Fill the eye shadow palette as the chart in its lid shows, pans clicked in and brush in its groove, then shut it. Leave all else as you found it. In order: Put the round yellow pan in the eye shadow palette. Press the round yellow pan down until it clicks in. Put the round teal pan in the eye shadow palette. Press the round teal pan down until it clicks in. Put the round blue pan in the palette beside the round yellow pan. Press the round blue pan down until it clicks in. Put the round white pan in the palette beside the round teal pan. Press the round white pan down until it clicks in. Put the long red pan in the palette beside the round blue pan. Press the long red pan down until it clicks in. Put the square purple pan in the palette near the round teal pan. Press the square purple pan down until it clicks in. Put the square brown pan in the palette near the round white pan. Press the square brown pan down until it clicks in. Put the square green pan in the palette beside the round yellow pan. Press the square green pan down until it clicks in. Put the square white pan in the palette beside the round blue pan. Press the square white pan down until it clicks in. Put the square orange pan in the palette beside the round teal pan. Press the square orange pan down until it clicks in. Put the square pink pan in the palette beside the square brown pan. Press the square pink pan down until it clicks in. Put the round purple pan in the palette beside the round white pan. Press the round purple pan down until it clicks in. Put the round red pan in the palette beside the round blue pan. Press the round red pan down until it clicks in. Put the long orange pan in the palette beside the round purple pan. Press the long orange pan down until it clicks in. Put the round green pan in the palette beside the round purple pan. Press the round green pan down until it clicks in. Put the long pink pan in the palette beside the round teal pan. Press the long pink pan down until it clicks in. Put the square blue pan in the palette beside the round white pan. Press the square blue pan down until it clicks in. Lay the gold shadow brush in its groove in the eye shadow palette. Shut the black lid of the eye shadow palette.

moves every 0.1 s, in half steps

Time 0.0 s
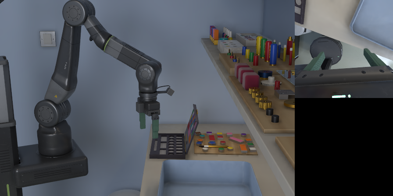C515 R499631622500600500538500408110e433519660

R498498500
B503497496
B510489486
B520479473
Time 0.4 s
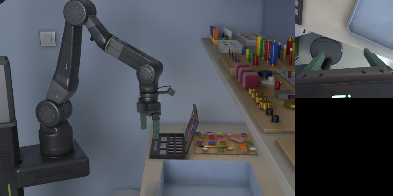C515 R501631617500600500535500406110e436519658

R504502499 B528469462
B534461453
B538457447
B539456445
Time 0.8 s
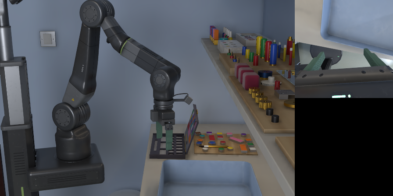C515 R514631589500600500521500402110e453519641

B537458448
B533462453
B527469462
B519479473
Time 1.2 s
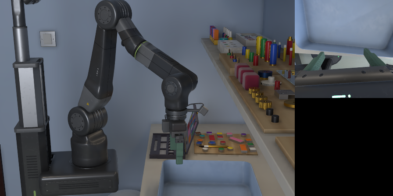C515 R521631562500600501508501400110e469519620

B509490486
hold
hold
hold
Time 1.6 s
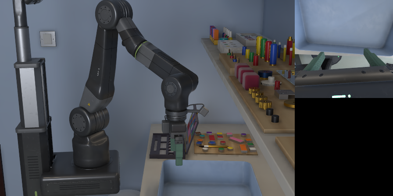C515 R521631560500600500506500400110e470519617

hold
hold
hold
R501500506500500500460
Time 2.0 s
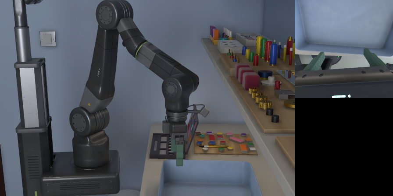C515 R521631560500600500506500400110e471519617

R510504526498496498460
R521508548497492497460
R533510572497486495500
R541516589496484493460
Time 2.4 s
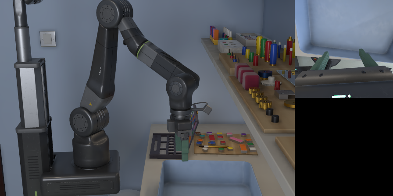C515 R527634572503600498514498401074e471519621

R543518597496484493460
R545516597496484493464
R545516597494482493500
R545518598494482493500
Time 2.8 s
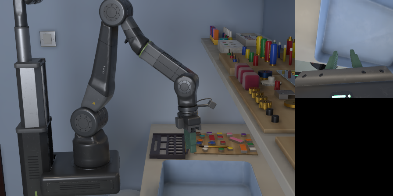C515 R537638594508600494527492404034e472518630

R545518598496482493500
R545518597496482493500
R547520596498482492500
R547520596498482492500
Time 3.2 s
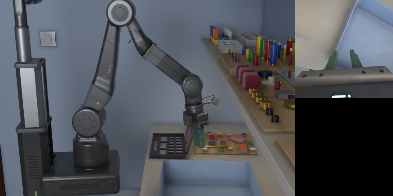C515 R548642615514599493539488409034e476519637

R548520594496484493500
R548524594497484495500
R553528590499484496500
R556530586500484498500
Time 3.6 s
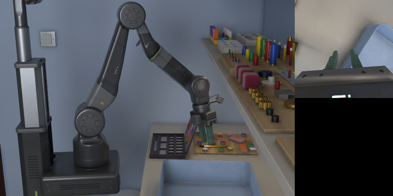C515 R559648635518598492549484414034e484522645

R562530582498484502500
R565530579499484504500
R563530580501484506500
R559528581501486506500
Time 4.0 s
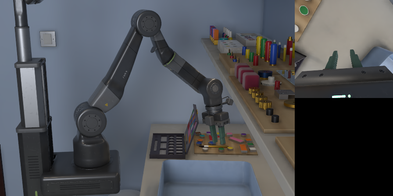C515 R573655654515599494560486421034e498530654

R553526586499486506500
R543524591499484506500
R536524596499484506500
R530522598501484506500
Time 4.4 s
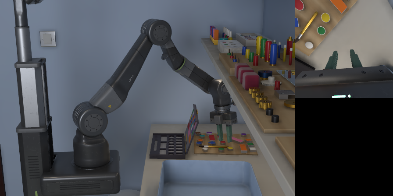C515 R583661674510599494569489429034e508540665

R529518600501484506500
R530512596502484508500
R533500583505486511500
R533490562509488512500
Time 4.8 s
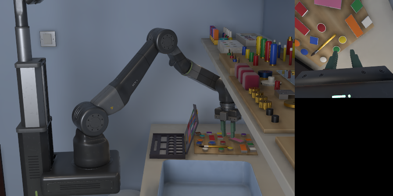C515 R590662694503600497578496437034e514550676

R522498534508492508500
R510512510
R502512500
hold
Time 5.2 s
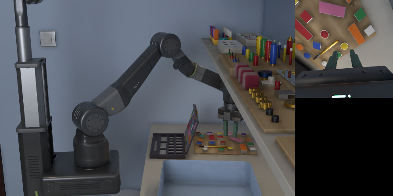C515 R593664697500600500579499439034e517555678

hold
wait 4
R497496497
hold
hold
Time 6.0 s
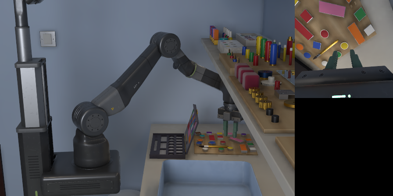C515 R593664697501600500579499439034e517554677

hold
R500518498
R502536498
R502546498500500502500
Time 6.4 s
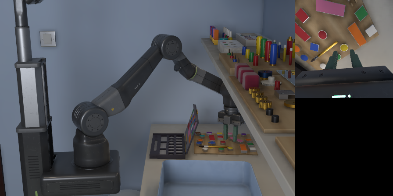C515 R593669697500600500579500439034e519557678

R500542498
R498534498
R498520498
R498514498
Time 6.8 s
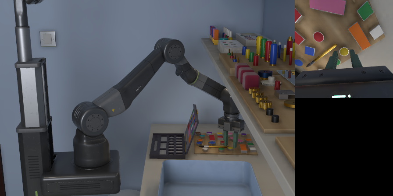C515 R593676697500600500579500439034e521561679

R500510498
R500506498
R500504498
R498502498
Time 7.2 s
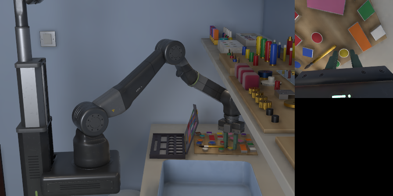C515 R593678697500600500579500439034e522562679

hold
hold
R498498498500500500466
hold
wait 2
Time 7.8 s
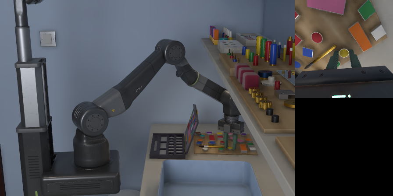C515 R593678697500600500579500439027e522562680

hold
hold
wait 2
R498478502
R496458509
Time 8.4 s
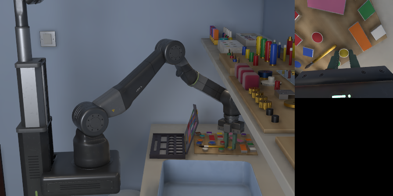C515 R593677697499600500579500439026e522561679

R488454538498500500500
R478464567494500501500
R472476586492500502500
R468486595493498504500
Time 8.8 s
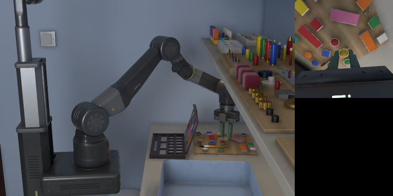C515 R589669710499600496579499439026e516559686

R467492598493498504500
R467494598493500504500
R463494597492500502500
R458496594494498501500
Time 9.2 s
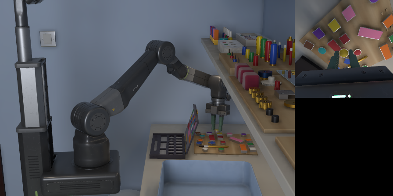C515 R582668732496599489580497440026e512566699

R451494589494498501500
R441492583496498501500
R429492576498496498500
R421494565498496498500
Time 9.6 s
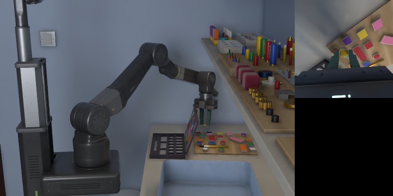C515 R569667752496599486581494442026e504568709

R412494555500496498500
R407496544502496498500
R404496522503496497500
R407502497507496496500
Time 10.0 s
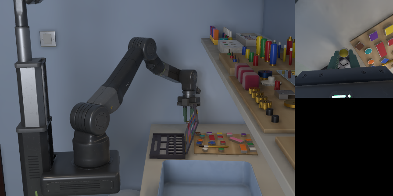C515 R549666761499599486583493444026e492561714

R417504461512498497500
R428506434515500501500
R438512426515500501500
R449518430513500501500
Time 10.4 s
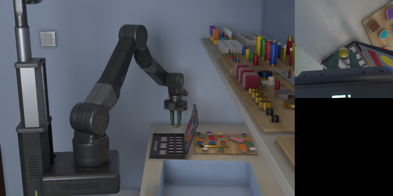C515 R533668750500600496583497444026e483547705

R466526450508500500500
R486528474
R496520491
hold
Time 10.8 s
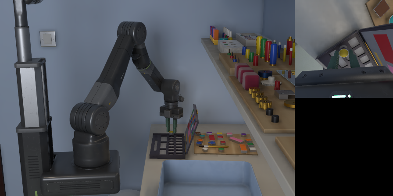C515 R528674743500600500583500444026e483545703

hold
hold
R498506498502502500500
R498514500
R498514498
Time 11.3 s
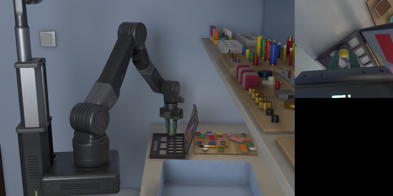C515 R528676743500600500583500443026e483546704

R498510498
R500508498
R500508498
hold
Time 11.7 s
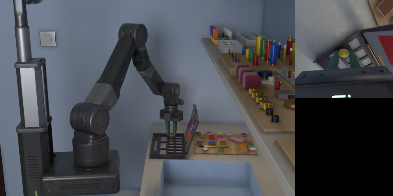C515 R528678743500600500583500444026e484547705

R498500498
hold
hold
R500498498500500502510
R500498498500500502505
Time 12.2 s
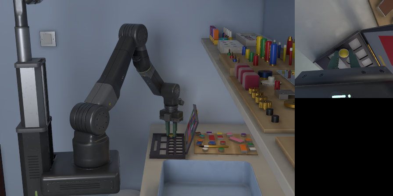C515 R528678743500600500583500444026e484547705

hold
hold
hold
hold
hold
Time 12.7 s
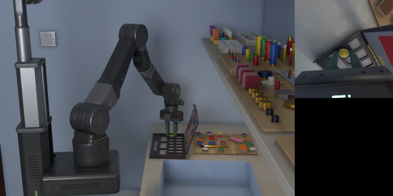C515 R528678743500600500583501443031e484547705

R500490500
R500484500500500498486
R498488500
R498496498
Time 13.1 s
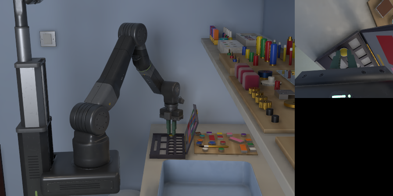C515 R528676743500600500582500443017e483546704

R500504498
R500510498
R498514498
R498514498
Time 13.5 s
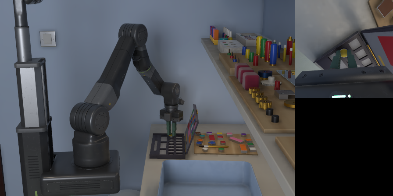C515 R528678743501600500583500444017e484547705

R500520498
R500524498
R498524498500500502500
hold
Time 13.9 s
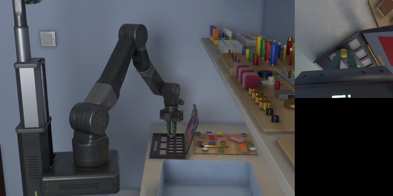C515 R528678743500600501583500444017e484547705

hold
R498508498
R498494498
R500474500
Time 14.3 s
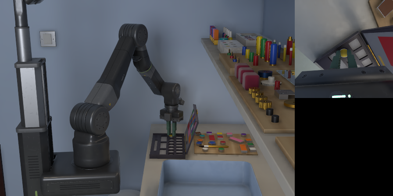C515 R528677743500600500583500444017e484547705

R504456507500496500520
R515452529500480502500
R529456555498464502500
R544466568497454505500
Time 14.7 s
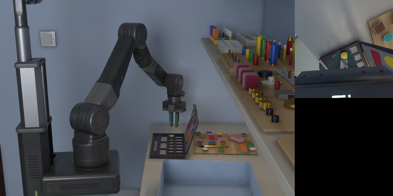C515 R533667752498600499592501460028e483546704

R557476571499446506500
R574484555501444506500
R588490535506446507500
R595498519508448508500
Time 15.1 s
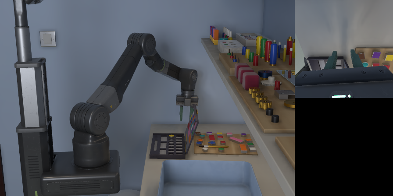C515 R551665763493600499600507501037e493558710

R596506509508448508500
R592512499510448508500
R586516489512448508500
R565512471514452507500
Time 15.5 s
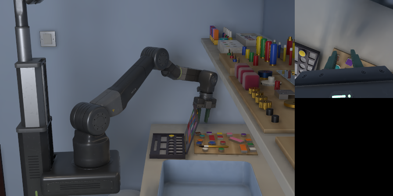C515 R570668762486599503591512540037e507574710

R543504453515456505500
R519494432518454500500
R499490416520452499500
R481492416518458498500
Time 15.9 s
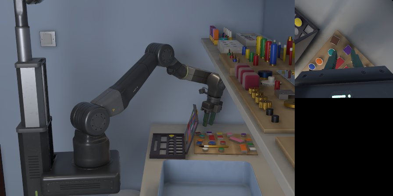C515 R574667747482598511571505570037e512568701

R472502431514466497500
R472516457508478498500
R480526482
R489518496500498500500
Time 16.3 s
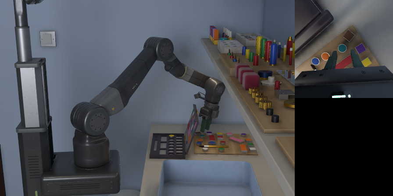C515 R569671739482597513561501579037e511561696

hold
hold
R500498498
R498500498
R492514500
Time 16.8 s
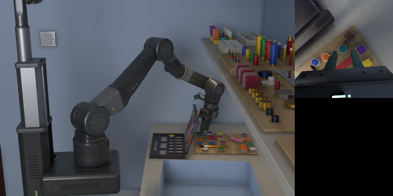C515 R568672739482597513561501579037e511561696

R488526501
R488528501
R490522500
R494514499
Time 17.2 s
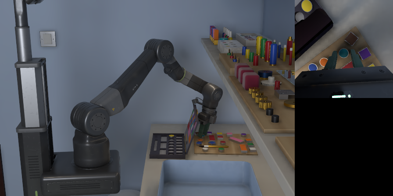C515 R566678740482597513561501579037e511563698

R498506498
hold
hold
R500498498502500500463
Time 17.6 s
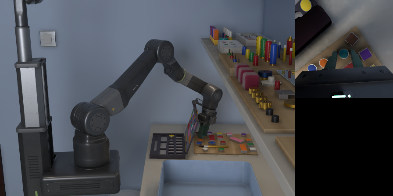C515 R566679740482597513561501579037e512564698

hold
hold
hold
hold
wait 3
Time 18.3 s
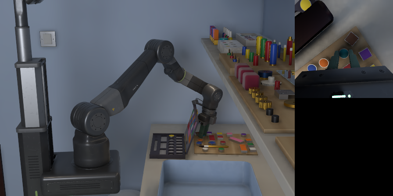C515 R566679740482597514561500579026e512564698

R512476499
R525454502
R529434520496504501500
R522424544495508503500
